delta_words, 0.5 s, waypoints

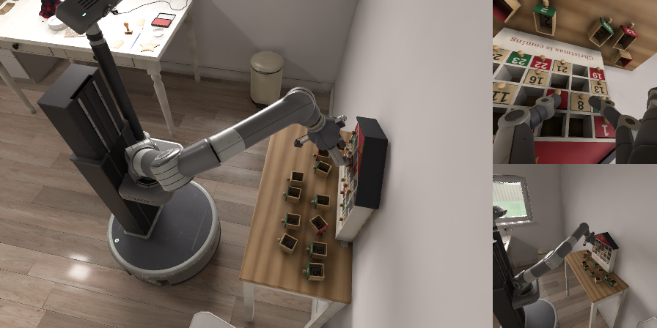R 318 832 645, 64 77 0, 0 0 100, 50, tips 0 -38 176, 30 124 157, 0 36 178, -30 125 157. Base. Camera 1050, 0 81 58, 100 1 0

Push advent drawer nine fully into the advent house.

R down 1 near 1 tipaway 0t500500500i500500500m500499500r500500500 B500500500
